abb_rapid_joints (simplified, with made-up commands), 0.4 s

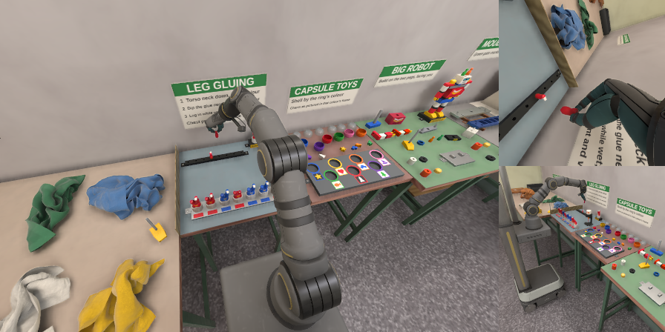R joints -1 41 0 61 42 55 -110, 653 110 967, 46 -5 -88, 10 100 0, 1, tips 13 29 105, 14 48 106, 6 36 58. Torso joints 471. Base. Head -15 48. Camera 16 138 1442, 65 -17 -74, -26 -97 0
MoveAbsJ [-1.2,40.9,0.3,60.6,41.9,54.9,-110.2], v10, fine, tool0;
g_MoveTo 0.7;
Set_thumb [12.7,28.8,104.9];
Set_index [13.5,47.7,105.9];
Set_middle [5.5,36.4,57.8];
Set_torso [471.2];
Set_base [0.0,0.0,0.0];
Set_head [-15.1,48.1];

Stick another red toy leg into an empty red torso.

MoveAbsJ [-9.1,27.5,-7.0,79.0,37.2,37.4,-91.0], v200, fine, tool0;
g_MoveTo 0.0;
Set_thumb [13.5,34.5,103.5];
Set_index [14.2,41.6,104.1];
Set_middle [5.5,36.4,57.0];
Set_base [0.1,0.1,0.0];
